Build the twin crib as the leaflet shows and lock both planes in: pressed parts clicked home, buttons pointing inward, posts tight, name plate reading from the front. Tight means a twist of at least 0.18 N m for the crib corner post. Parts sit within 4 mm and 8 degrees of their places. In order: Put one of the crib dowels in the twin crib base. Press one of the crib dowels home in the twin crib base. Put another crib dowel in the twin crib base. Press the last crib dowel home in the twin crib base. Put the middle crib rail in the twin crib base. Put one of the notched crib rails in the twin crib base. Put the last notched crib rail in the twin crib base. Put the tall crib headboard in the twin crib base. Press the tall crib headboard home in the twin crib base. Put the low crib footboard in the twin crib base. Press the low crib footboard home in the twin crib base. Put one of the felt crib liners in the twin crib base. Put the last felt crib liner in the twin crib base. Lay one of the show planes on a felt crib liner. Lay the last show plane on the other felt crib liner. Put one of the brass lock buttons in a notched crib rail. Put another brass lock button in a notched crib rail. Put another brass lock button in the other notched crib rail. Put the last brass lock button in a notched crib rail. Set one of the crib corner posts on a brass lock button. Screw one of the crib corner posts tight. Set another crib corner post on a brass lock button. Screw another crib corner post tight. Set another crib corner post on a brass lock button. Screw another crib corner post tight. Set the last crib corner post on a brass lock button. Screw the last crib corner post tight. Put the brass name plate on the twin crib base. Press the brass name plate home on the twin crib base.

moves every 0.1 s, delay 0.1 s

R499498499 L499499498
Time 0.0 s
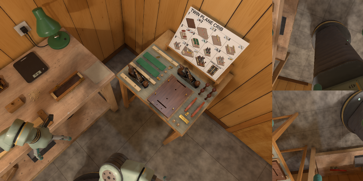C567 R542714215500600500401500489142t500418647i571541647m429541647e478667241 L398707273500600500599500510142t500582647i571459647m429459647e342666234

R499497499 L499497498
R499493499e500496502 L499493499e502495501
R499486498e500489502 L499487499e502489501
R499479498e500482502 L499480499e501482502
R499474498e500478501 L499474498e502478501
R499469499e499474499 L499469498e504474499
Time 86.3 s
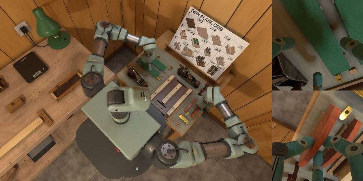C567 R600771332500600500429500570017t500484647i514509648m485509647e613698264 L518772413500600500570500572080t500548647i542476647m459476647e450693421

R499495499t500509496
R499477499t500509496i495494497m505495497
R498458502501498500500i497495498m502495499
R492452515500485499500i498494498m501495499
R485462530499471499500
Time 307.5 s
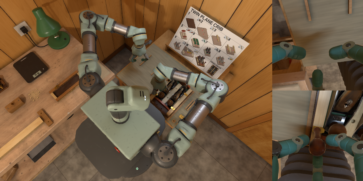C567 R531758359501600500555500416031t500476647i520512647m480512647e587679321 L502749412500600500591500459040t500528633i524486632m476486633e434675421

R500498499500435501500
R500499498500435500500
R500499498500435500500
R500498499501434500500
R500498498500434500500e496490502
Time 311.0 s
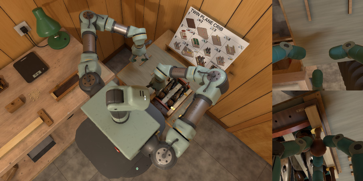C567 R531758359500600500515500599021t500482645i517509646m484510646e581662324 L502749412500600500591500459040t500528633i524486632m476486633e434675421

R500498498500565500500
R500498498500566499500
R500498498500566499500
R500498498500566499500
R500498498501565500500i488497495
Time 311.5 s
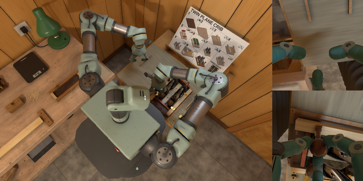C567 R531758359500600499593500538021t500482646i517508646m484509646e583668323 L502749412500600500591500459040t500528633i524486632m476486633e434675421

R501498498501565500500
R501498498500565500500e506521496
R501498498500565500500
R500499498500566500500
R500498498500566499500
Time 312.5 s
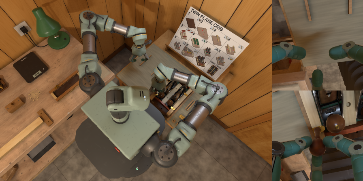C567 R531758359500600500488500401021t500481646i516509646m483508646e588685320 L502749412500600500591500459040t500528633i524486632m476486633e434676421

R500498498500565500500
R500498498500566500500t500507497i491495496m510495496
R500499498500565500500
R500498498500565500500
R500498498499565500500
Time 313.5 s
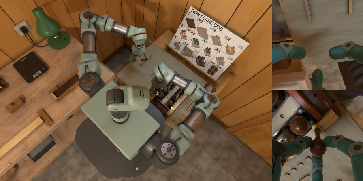C567 R531758359500600500414500552021t500482646i516510646m483509646e586706316 L502749412500600500591500459040t500528633i524486632m476486633e434675421

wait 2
Rt500505498i492495496m507495497
Rt500502499i497498499m503498499
Rt500499500i501500500m499500500
Rt500498500i502501500m498501500
Rt500497500i503502500m497502500
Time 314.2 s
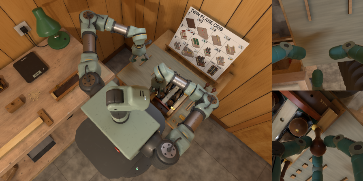C567 R531758359500600500417500555023t500481646i517510647m482510647e586707316 L502749412500600500591500459040t500528633i524486632m476486633e434675421

Rt500497500
hold
hold
R500499499500496500500t500499500i501500500
R500499499500477500500
R500499498500455500500t500499501
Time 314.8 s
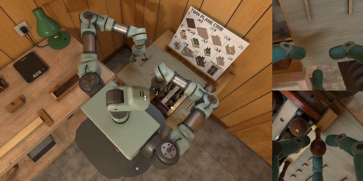C567 R531758359500600500416500554030t500478646i520512647m480512647e586706316 L502749412500600500591500459040t500528633i524486632m476486633e434675421

R500498499501440500500
R500499498500435501500t500499500
R500498499500435501500
R500499499500435500500
R500498499500435500500e501480504
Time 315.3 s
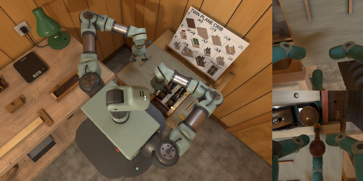C567 R531758359500600500404500472031t500476646i520512647m480512647e588697318 L502749412500600500591500459040t500528633i524486632m476486633e434675421

R500499498500435500500
R500498498500435501500
R500498498500435501500
R500498499500435500500
R500499499501435500500
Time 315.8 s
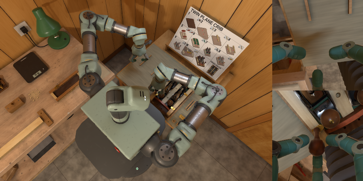C567 R531758359500600500476500403031t500476646i520512647m480512647e588687319 L502749412500600500591500459040t500528633i524486632m476486633e434675421

R500499499501435500500
R500499498500435501500
R500498498500435500500
R500498499500435500500
R500498499500435500500
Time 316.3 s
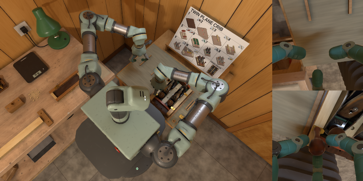C567 R531758359500600500571500430031t500476646i520512647m480512647e587677321 L502749412500600500591500459040t500528633i524486632m476486633e434675421

R500499498500435500500
R500499498500435501500
R500499498500434501500
R500499499500435500500
R500498499500435500500
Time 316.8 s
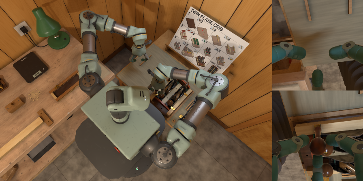C567 R531758359500600500597500525031t500476646i520512647m480512647e584669323 L502749412500600500591500459040t500528633i524486632m476486633e434675421

R500498499500435500500
R500499498500435500500
R500499498500435500500
R500499498500435500500
R500498499500434501500
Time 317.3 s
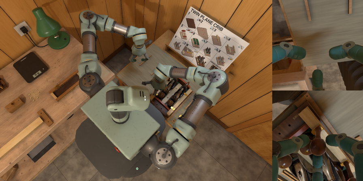C567 R531758359500600500528500596031t500476646i520512647m480512647e580662324 L502749412500600500591500459040t500528633i524486632m476486633e434675421

R500499499500438500500
R499499499500458500500
R499499498500480500500
hold
hold
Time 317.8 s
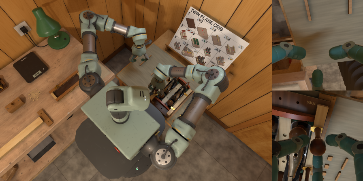C567 R531758359500600500451500587031t500476646i520512647m480512647e578658325 L502749412500600500591500459040t500528633i524486632m476486633e434675421

hold
Rt500508500i493496500m508495500
Rt500511500i490494500m510494500
Rt500507500i495497499m505497499
Rt500500498i496498497m505497496
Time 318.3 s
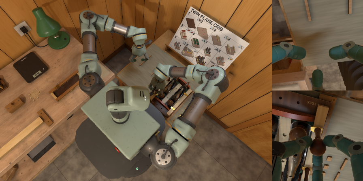C567 R531758359500600500451500587022t500482647i517509648m483510648e578659325 L502749412500600500591500459040t500528633i524486632m476486633e434675421

Rt500504496i492496494m509495493
Rt500503497i493496496m508496495
R500498498500512500500
R500498498501534500500i494497497
R500498498501554500500m506496497
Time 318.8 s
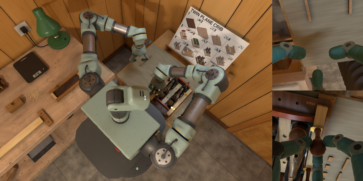C567 R531758359500600500458500591022t500481646i517509646m484510646e578659325 L502749412500600500591500459040t500528633i524486632m476486633e434675421

R500498498500563500500i493498497
R500498498500565500500t500504498i492497496m507495496
R500498498500566500500t500505498i490497496m508494496
R500498498500566500500i489496495m509493495
R500498498500565500500
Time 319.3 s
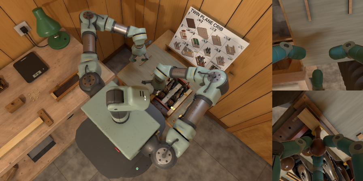C567 R531758359500600500553500585021t500481645i517509646m484510646e581663324 L502749412500600500591500459040t500528633i524486632m476486633e434675421

R501498498500565500500e509517496
R500498498500565500500
R500498498500566500500t500506497
R500498498500566500500i489497495
R500498498500565499500
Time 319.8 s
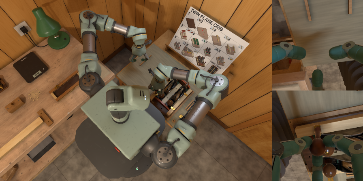C567 R531758359500600500600500497021t500481645i517508646m484509646e585670323 L502749412500600500591500459040t500528633i524486632m476486633e434675421

R500498498500565499500
R500497498500565500500
R500497498500566500500
R500498498500565500500
R500498498500565500500
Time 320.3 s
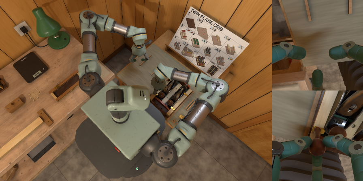C567 R531758359500600500557500418021t500481645i516508646m484508646e587678321 L502749412500600500591500459040t500528633i524486632m476486633e434675421

R500497498500565500500e503522496
R500498498500566500500
R500498498500566499500
R500497498500565499500
R500497498500565500500i491497496
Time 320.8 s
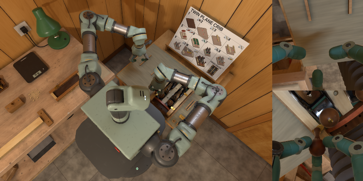C567 R531758359500600500449500414021t500481645i516509646m483508646e588688319 L502749412500600500591500459040t500528633i524486632m476486633e434675421

R500498498500565500500
R500498498500565500500
R500498498500565500500e497526496
R500498498500565500500
R500498498500565500500
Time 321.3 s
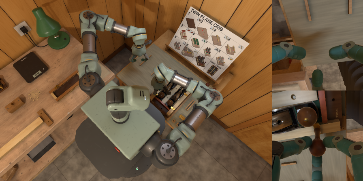C567 R531758359500600500401500490021t500481645i515509646m483509646e588699317 L502749412500600500591500459040t500528633i524486632m476486633e434675421

R500497498500553499500i492495496m510495495
R500498498500531499500
hold
Rt500505498m510494495
hold
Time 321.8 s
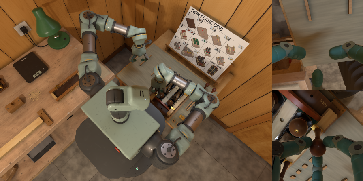C567 R531758359500600500417500555021t500482645i516509646m483510646e586706316 L502749412500600500591500459040t500528633i524486632m476486633e434675421

hold
Rt500503499i495498498m505497498
Rt500500499i499500500m501500500
Rt500498500i501501500m499501500
Rt500497500i502501500m498501500
Rt500498500
Rt500499500
R500498499500488500500t500501500
R500498499500466500500
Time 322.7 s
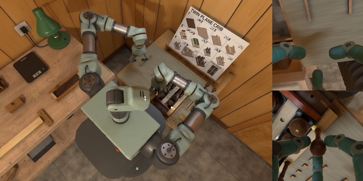C567 R531758359500600500417500555027t500479645i518511646m481511647e586706316 L502749412500600500591500459040t500528633i524486632m476486633e434675421

R500498499500446501500i501500500m499500500
R500499499500437501500t500498501i502501500m499501500
R500499498500435500500t500497501
R500499498500435500500
R500498498500435500500t500498501
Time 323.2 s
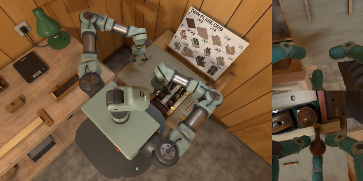C567 R531758359500600500402500482029t500478646i520511646m480512647e588697318 L502749412500600500591500459040t500528633i524486632m476486633e434675421

R500498499500435501500
R500498499500435501500
R500499499500435500500
R500499498501435500500e500482502
R500499498501435500500
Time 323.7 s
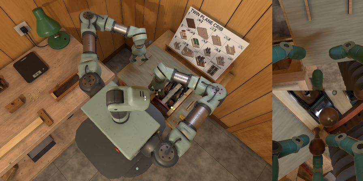C567 R531758359500600500465500406031t500476647i520512646m480512647e588686320 L502749412500600500591500459040t500528633i524486632m476486633e434675421

R500498498500435501500
R500498499500435500500
R500498499500435500500
R500499499500434500500
R500499498500434500500
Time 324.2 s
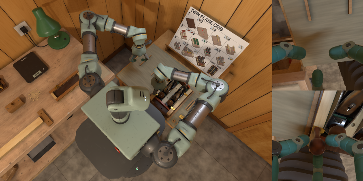C567 R531758359500600500563500422031t500476647i520512646m480512647e586677321 L502749412500600500591500459040t500528633i524486632m476486633e434676421

R500499498500435500500
R500498498500435501500
R500498499500435501500
R500499499500435500500
R500499499500435500500
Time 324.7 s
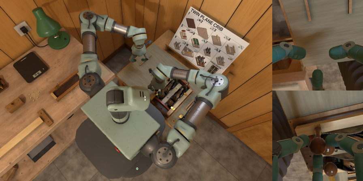C567 R531758359500600500599500515031t500476647i520512646m480512647e584669323 L502749412500600500591500459040t500528633i524486632m476486633e434676421

R500499498500435500500
R500499498500435500500
R500498498500435500500
R500498499500435500500
R500498499500435501500
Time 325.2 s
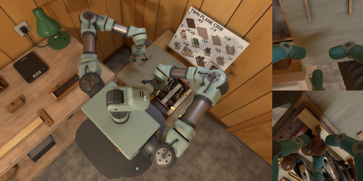C567 R531758359500600500537500593031t500476647i520512646m480512647e581662324 L502749412500600500591500459040t500528633i524486632m476486633e434676421

R500499499500434500500
R500499498500447500500
R500499498500469500500
R500499498
hold
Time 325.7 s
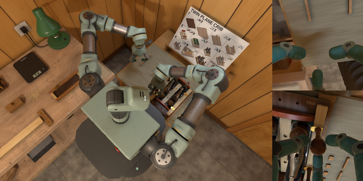C567 R531758359500600500452500588031t500476647i520512646m480512647e578658325 L502749412500600500591500459040t500528633i524486632m476486633e434676421

hold
Rt500504500i497498500m504498500
Rt500512500i490495500m510494500
Rt500503499i497498499m504497498
Rt500505497i493496496m508495496
R500499498501503500500t500507495i490494494m511494493
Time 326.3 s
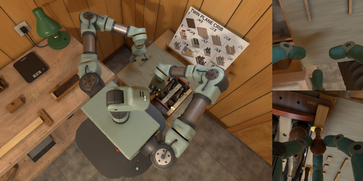C567 R531758359500600500451500587022t500482647i517510647m483510648e578658325 L502749412500600500591500459040t500528633i524486632m476486633e434676421

R500499498501523500500m510494495
R500498498500545500500
R500498498500560500500
R500498498500564500500
R500498498500565500500i490496495
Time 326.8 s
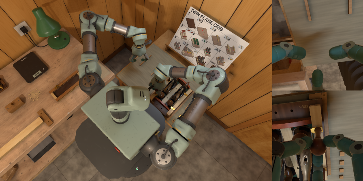C567 R531758359500600500494500600021t500482646i517509646m484510646e579660325 L502749412500600500591500459040t500528633i524486632m476486633e434676421

R500498498500566500500
R500498499500566500500
R500498499500566500500
R500498499500565500500
R500498498500565500500e509518496
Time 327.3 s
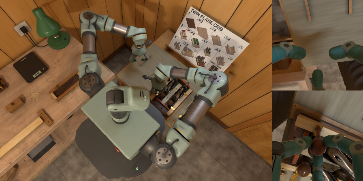C567 R531758359500600500577500564021t500482646i517509646m484509646e582666324 L502749412500600500591500459040t500528633i524486632m476486633e434676421

R500498498500565500500
R501498498500566500500
R500498498500565499500
R500498498500565499500
R500498498500565499500
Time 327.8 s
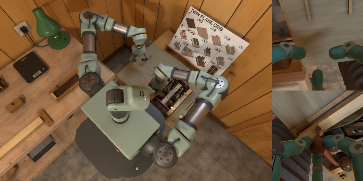C567 R531758359499600500594501467021t500481646i517509645m484509646e586674322 L502749412500600500591500459040t500528633i524486632m476486633e434675421

R501498498500566500500
R501498498500566500500
R501498498500565500500
R501498498500565499500
R501498498500565499500
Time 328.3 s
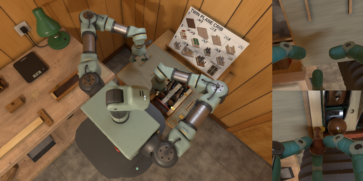C567 R531758359499600500509500400021t500481646i517509645m484509646e588682320 L502749412500600500591500459040t500528633i524486632m476486633e434675421

R500498498500566499500e500525497
R500498498500566500500
R500498497500565500500
R500498497500565500500
R500498497500565500500
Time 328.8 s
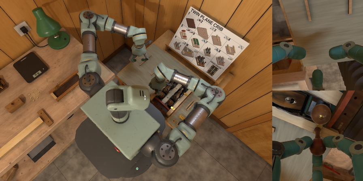C567 R531758359500600500425500434021t500482646i516509645m484509646e588693318 L502749412500600500591500459040t500528633i524486632m476486633e434675421

R500498497500565500500
R500498497500565500500
R500498498499561500500
R500498498499542500500
R500498498500520500500
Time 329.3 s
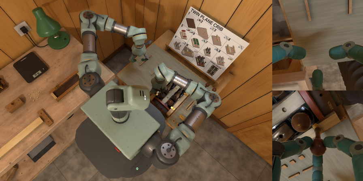C567 R531758359500600500408500540021t500482645i516510645m484510646e587704316 L502749412500600500591500459040t500528633i524486632m476486633e434675421

hold
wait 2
Rt500503499i495497498m505497497
Rt500499500i499500500m501500500
Rt500498500i501501500m499501500
Rt500497500i502501500m498501500
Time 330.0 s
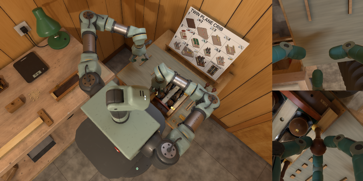C567 R531758359500600500416500555023t500481646i517510646m483510647e587705316 L502749412500600500591500459040t500528633i524486632m476486633e434675421

hold
hold
R499499498500488500500
R499499499500467500500
R500499499500448500500
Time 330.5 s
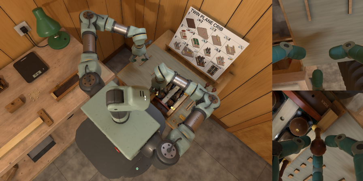C567 R531758359500600500412500548027t500479646i519511646m481511646e587705316 L502749412500600500591500459040t500528633i524486632m476486633e434675421

R500498499500440500500
R500498498500438500500t500499500m499501500
R500498498501437500500t500498500i501500500
R500499499501437500500
R500499499500437500500t500499501i501501501m499500500
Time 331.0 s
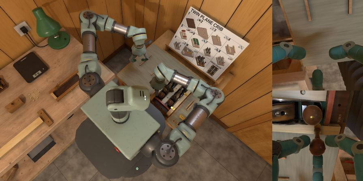C567 R531758359500600500410500456029t500478646i519511646m480512646e588695318 L502749412500600500591500459040t500528633i524486632m476486633e434675421

R500499499500438500500t500499501i501501501m499500500
R500498498500438500500
R500498498500438500500
R500498498500437500500e497483504
R500499499500437500500
